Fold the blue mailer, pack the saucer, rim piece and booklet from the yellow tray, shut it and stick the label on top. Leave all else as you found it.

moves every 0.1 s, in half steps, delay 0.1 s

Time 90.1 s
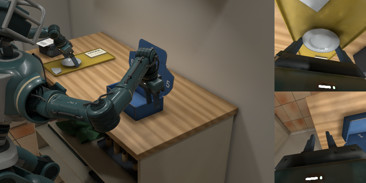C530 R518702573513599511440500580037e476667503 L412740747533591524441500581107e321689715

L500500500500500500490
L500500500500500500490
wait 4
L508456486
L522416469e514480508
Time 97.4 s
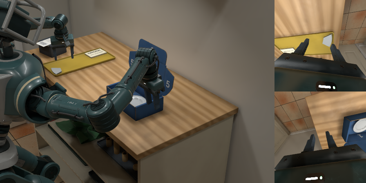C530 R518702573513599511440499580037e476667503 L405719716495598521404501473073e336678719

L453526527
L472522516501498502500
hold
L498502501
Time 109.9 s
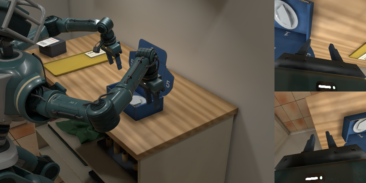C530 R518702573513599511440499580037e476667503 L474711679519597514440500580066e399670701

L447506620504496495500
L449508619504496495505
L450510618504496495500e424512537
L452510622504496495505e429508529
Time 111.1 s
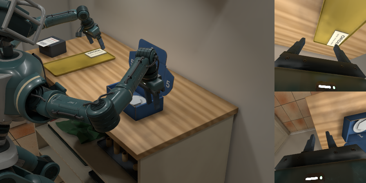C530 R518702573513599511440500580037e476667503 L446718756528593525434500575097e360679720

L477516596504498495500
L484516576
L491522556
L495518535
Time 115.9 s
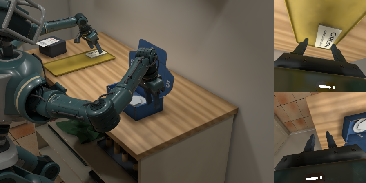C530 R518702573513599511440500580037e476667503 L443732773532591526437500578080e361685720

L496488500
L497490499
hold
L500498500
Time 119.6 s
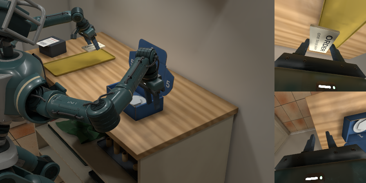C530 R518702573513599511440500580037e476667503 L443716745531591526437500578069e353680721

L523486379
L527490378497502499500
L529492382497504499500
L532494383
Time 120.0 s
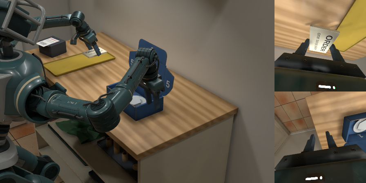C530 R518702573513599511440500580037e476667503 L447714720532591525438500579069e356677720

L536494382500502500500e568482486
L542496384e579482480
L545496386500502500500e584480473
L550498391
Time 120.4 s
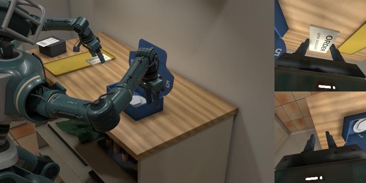C530 R518702573514599511440500580037e476667503 L455713696532591525439500579069e370674717

L554496393500502500500
L559498394
L565498396500502500500
L572500401e588490433
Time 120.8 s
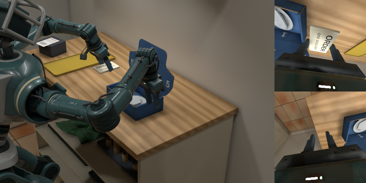C530 R518702573514599511440500580037e476668503 L469712670532591525440499580069e395671705

L575502406499502498500e585490423
L581506412499502498500e578496418
L584508417e572502413
L582514430e563506413
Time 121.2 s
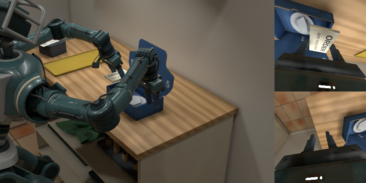C530 R518702573514599511440500580037e476667503 L483713653532591524441500581069e408670692

L575520446
L561528465
L545528479
L525518491
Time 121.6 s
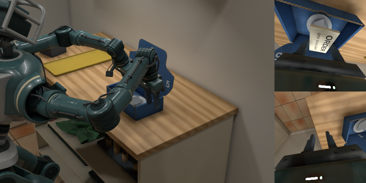C530 R518702573514599511440500580037e476667503 L498718643532591524441500581069e419672675

hold
L501502502
hold
hold
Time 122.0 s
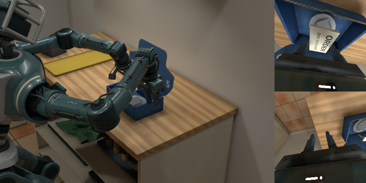C530 R518702573513599511440500580037e476667503 L500719642533591524441500581069e421674672

hold
L500528500
L500554500
L500566500
L500556500
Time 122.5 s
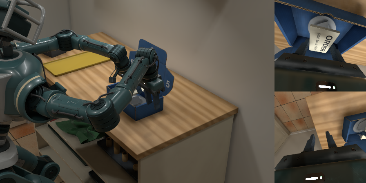C530 R518702573513599511440500580037e476667503 L500725642533591524441500581069e421677673

L500542500
L500528500
L500514500e498498501
Le498492501
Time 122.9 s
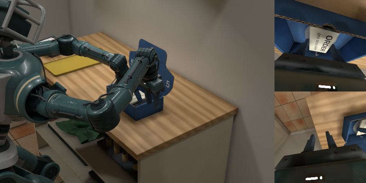C530 R518702573513599511440500580037e476667503 L500734642533591524441500581069e421682673

hold
hold
hold
L500500500500500500513
hold
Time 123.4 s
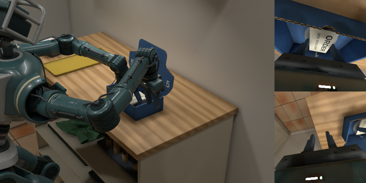C530 R518702573513599511440500580037e476667503 L500735642533591524441500581069e421681673

hold
hold
L498490497
L494474494
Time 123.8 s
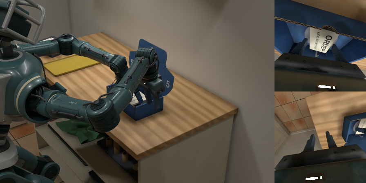C530 R518702573513599511440500580037e476667503 L500735642533591524441500581082e421681673

L488446500
L481416511
L466402529
L445406548
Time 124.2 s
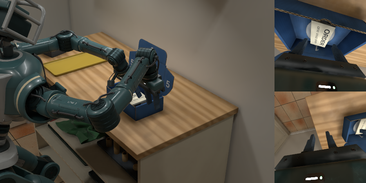C530 R518702573513599511440500580037e476667503 L497724642533591524441500581082e420676675

L426422563499500503500e444458578
L413440573497500506500e433466584
L406456577493500508494e426478584
L402468582493500511500
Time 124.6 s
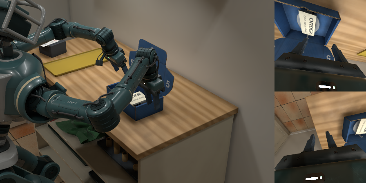C530 R518702573513599511440499580037e476667503 L481706656531592522441500581081e405667694

L398478584493498511494
L397486582493498511500
L395492583494498513494
L396496585492500514500
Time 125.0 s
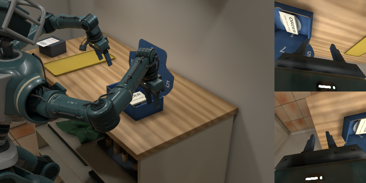C530 R518702573513599511440499580037e476667503 L462702671526595518441501581070e391667707

L400502583491500512494e395510546
L406506577493498511500e399512537
L416506567494498510494
L431506556496500509500
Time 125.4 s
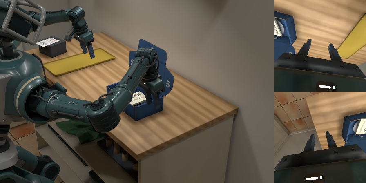C530 R518702573513599511440499580037e476667503 L441701688518597513440501580058e370670717

L453506539497500506500
L478504517
hold
hold
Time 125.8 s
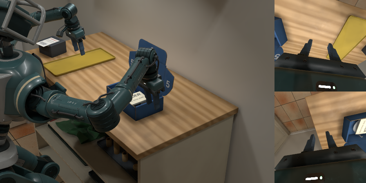C530 R518702573514599511440500580037e476667503 L431702697514598511440500580052e359673720

L500500500500500500497
B500498500
B500493500
B499486499
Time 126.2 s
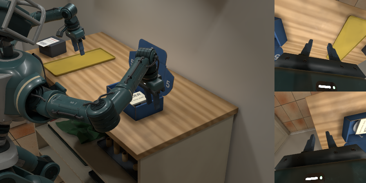C530 R518702573514599511440500580037e477667503 L431702696514598511440500580049e359673719

B499479499
B499474498
B499469498
B498466498
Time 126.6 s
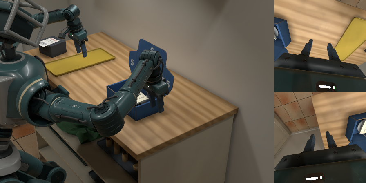C530 R522702566514599511440500580037e481667496 L436702690514598511441500580049e363673713

B498465498
B498466498
B499468498
B499472499
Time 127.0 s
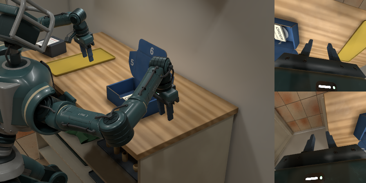C530 R530702553514599511441500581037e488667483 L445702677514598511441500581049e372673701

B499478499
B499484499
B500491499
hold
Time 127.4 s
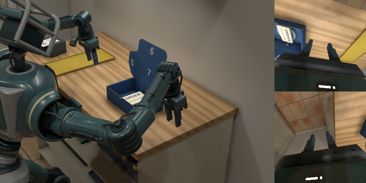C530 R536702544514599511441499581037e493667475 L451702669514598511441500581049e378673693

hold
hold
hold
hold
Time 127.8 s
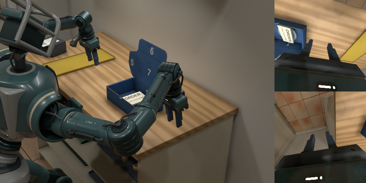C530 R536702544514599511441500581037e494667474 L451702668514598510441500581049e379673692

R504492535505480501500 L520492514497524495500
R507484568511458503500 L539482526493548488500
R510480584514448504500 L549478531492558486500
R509480585515446502500 L548478530494558485500
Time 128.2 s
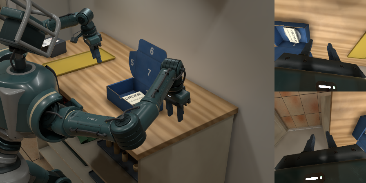C530 R537700553510598518427495568037e496664478 L456700672521598503460505592049e379674692

R510480587517446501500 L550478529494560485500
R510480587515446502500e524474560 L548480530494560485496
R507482586515444502500e525476566 L550480529494558485500
R506482585515444502500 L549480527493558483494
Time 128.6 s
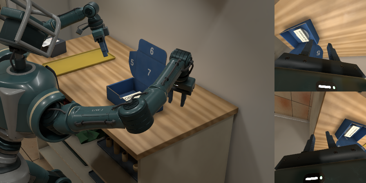C530 R539695571498595530407488533037e502659489 L466695678529595487503512599045e383676692

R508482584515446502500 L548482525494560485500
R509482585515446502500 L548482525494560485500
R508482584515446502500 L548482525494558485500
R507484582515448502500 L548482525494556485495
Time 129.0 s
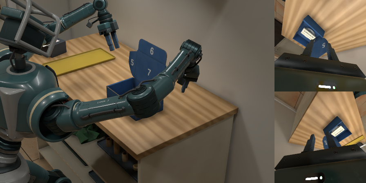C530 R541691589483591537401485493037e507657506 L477691683529590469545515588043e393676689

R505488571514454501500 L543488521495550487500
R505490560513460502500 L537492515496542489500
R505490551510466501500 L533492513497536490500
R503492549507472500500 L531496509498526492500
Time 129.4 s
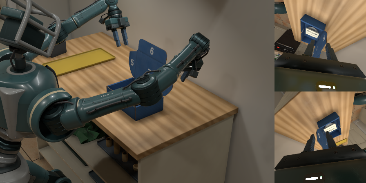C530 R542689604468587537411486457037e510659531 L486688687523586454576514564038e413669679

R503496545507476500500 L527502507
R505496544507480500500 L519504505502504499500
R502496538505482501500 L510502501e545470443
R500498523 Le529480462
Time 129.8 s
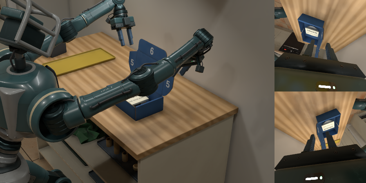C530 R543688613462585536419487443037e505661551 L490689688522585452580512559038e424663666

hold
hold
hold
hold
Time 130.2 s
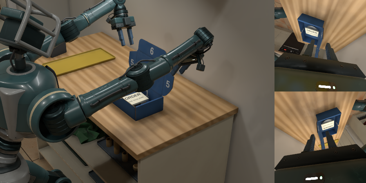C530 R543688614461585536419487442037e504661554 L490689688522585453580512559038e425662665

hold
L499502503
hold
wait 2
R496510514 L509514492e496512514
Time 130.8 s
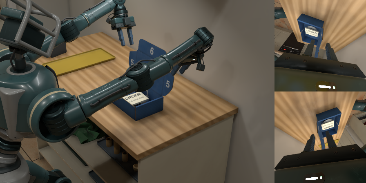C530 R543688614461585536419487442037e504661554 L490689688522585453580512559038e425662665

R494520529 L519530484498502501493e496526514
R492526537500498500500 L521540481
R490528534500498500494 L516538479497500499493
R486530524 L510536478499500498500
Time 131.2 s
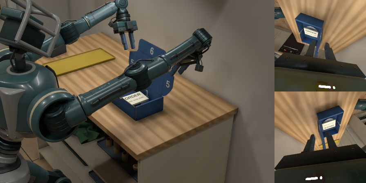C530 R542691619461585536420488442037e502663560 L493694686521585452580513558031e424667668

R485532518500500500492 L507534480500500500474
R486534511 L505522485500500500500
R486532511
R491520508
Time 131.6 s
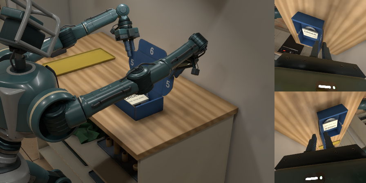C530 R538699624461585535420487441026e506667554 L495701682521585452580513558004e419675674

L500498500
hold
R500500500500500500474
hold
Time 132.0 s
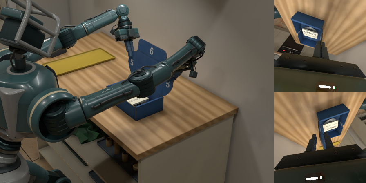C530 R537701624461585535420487442026e506667553 L495701682521585452580513558002e419675674

hold
hold
hold
hold
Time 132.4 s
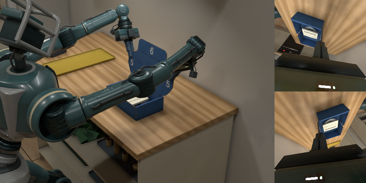C530 R537701624461585535420487441003e506667553 L495701682521585452580513558002e420674674

hold
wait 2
R496500498499516498500 L498498497502486499500
R490500494498530497500e522480424 L493498492504472500500
R487500494497536495500 L489498490504464500500e435520548
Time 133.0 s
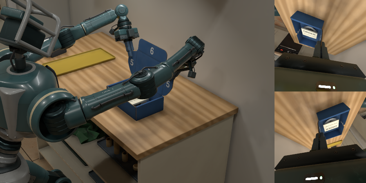C530 R537700624464585538416488447002e507666550 L495701682524586455576512564002e418675676

R487500494497536495500 L489498490503464501500
R487500494498536497500 L491498489503464501500
R487500494498536497500 L493498488504464500500
R486502496498536497500 L493498488503464498500
